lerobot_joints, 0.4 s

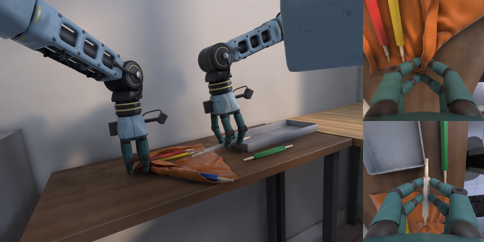R joints 90 21 -108 105 -95 80 98, 391 -52 47, -2 -12 -99, -97 24 -1, 9, tips 19 -7 130, 19 18 131, -19 17 130, -19 -8 130. L joints 95 44 -118 102 -92 65 -131, 459 193 23, 0 0 -100, -99 15 0, 0, tips 19 5 131, 19 -9 131, -19 -10 129, -19 1 128. Torso joints 640. Base. Camera -17 326 216, 85 -49 -18, -51 -85 -11
{"right_j1.pos": 90.0, "right_j2.pos": 21.5, "right_j3.pos": -107.8, "right_j4.pos": 104.9, "right_j5.pos": -94.6, "right_j6.pos": 79.8, "right_j7.pos": 98.0, "right_grip.pos": 8, "right_thumb_x.pos": 18.8, "right_thumb_y.pos": -6.9, "right_thumb_z.pos": 130.3, "right_index_x.pos": 18.6, "right_index_y.pos": 18.0, "right_index_z.pos": 130.6, "right_middle_x.pos": -18.6, "right_middle_y.pos": 17.4, "right_middle_z.pos": 130.3, "right_ring_x.pos": -18.6, "right_ring_y.pos": -7.5, "right_ring_z.pos": 130.2, "left_j1.pos": 95.1, "left_j2.pos": 44.1, "left_j3.pos": -118.4, "left_j4.pos": 102.3, "left_j5.pos": -92.0, "left_j6.pos": 64.9, "left_j7.pos": -131.1, "left_grip.pos": 0, "left_thumb_x.pos": 18.7, "left_thumb_y.pos": 5.1, "left_thumb_z.pos": 131.4, "left_index_x.pos": 18.6, "left_index_y.pos": -9.5, "left_index_z.pos": 131.0, "left_middle_x.pos": -18.6, "left_middle_y.pos": -10.3, "left_middle_z.pos": 128.8, "left_ring_x.pos": -18.6, "left_ring_y.pos": 0.5, "left_ring_z.pos": 127.5, "t1.pos": 640.0, "forward.pos": 0.0, "left.pos": 0.0, "turn_left.pos": 0.0}

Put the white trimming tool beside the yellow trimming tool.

{"right_j1.pos": 90.0, "right_j2.pos": 21.5, "right_j3.pos": -107.8, "right_j4.pos": 105.0, "right_j5.pos": -94.6, "right_j6.pos": 79.8, "right_j7.pos": 98.0, "right_grip.pos": 0, "right_thumb_x.pos": 18.8, "right_thumb_y.pos": 4.1, "right_thumb_z.pos": 125.3, "right_index_x.pos": 18.6, "right_index_y.pos": 2.0, "right_index_z.pos": 124.7, "right_middle_x.pos": -18.6, "right_middle_y.pos": 1.4, "right_middle_z.pos": 124.3, "right_ring_x.pos": -18.6, "right_ring_y.pos": 6.5, "right_ring_z.pos": 123.2, "left_j1.pos": 95.8, "left_j2.pos": 47.6, "left_j3.pos": -119.3, "left_j4.pos": 105.9, "left_j5.pos": -93.4, "left_j6.pos": 64.9, "left_j7.pos": -130.7, "left_grip.pos": 0, "left_thumb_x.pos": 18.8, "left_thumb_y.pos": -8.0, "left_thumb_z.pos": 124.4, "left_index_x.pos": 18.6, "left_index_y.pos": 8.5, "left_index_z.pos": 122.0, "left_middle_x.pos": -18.6, "left_middle_y.pos": -0.3, "left_middle_z.pos": 123.8, "left_ring_x.pos": -18.6, "left_ring_y.pos": -7.4, "left_ring_z.pos": 122.5, "t1.pos": 640.0, "forward.pos": -0.1, "left.pos": -0.2, "turn_left.pos": 0.0}
